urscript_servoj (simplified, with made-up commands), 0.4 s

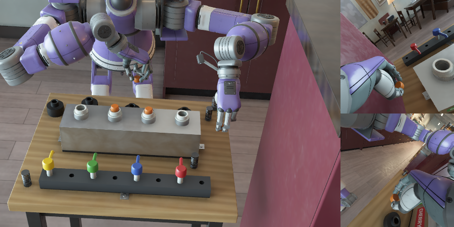R joints 115 29 -62 132 94 -76 8, 322 47 941, 0 0 -100, -8 100 0, 15, tips 15 33 124, 24 64 125, 7 61 125, -10 41 58. L joints 128 69 -80 111 72 -73 41, 559 285 935, 1 0 -100, -100 5 -1, 16, tips 15 -31 124, 24 -62 125, 7 -62 125, -10 -42 56. Torso joints 288. Base. Camera 1559 -3 1789, -77 11 -63, 9 99 5
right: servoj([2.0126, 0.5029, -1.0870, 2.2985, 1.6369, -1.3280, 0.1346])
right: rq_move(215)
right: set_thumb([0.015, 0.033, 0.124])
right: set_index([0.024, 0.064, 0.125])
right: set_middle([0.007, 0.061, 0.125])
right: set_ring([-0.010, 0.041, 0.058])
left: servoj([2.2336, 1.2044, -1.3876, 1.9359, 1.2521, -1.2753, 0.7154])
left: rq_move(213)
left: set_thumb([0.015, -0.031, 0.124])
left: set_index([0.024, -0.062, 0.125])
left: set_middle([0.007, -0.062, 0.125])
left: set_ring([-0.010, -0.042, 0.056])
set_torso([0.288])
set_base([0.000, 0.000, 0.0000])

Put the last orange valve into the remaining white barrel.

right: servoj([2.1020, 0.6758, -0.9625, 2.2186, 1.7238, -1.4170, 0.2231])
right: rq_move(255)
right: set_thumb([0.016, 0.042, 0.121])
right: set_index([0.023, 0.058, 0.123])
right: set_middle([0.006, 0.058, 0.124])
right: set_ring([-0.010, 0.042, 0.056])
left: servoj([2.3459, 1.0828, -1.2952, 1.9642, 1.3389, -1.4677, 0.7845])
left: rq_move(252)
left: set_thumb([0.015, -0.041, 0.121])
left: set_index([0.023, -0.059, 0.125])
left: set_middle([0.006, -0.056, 0.123])
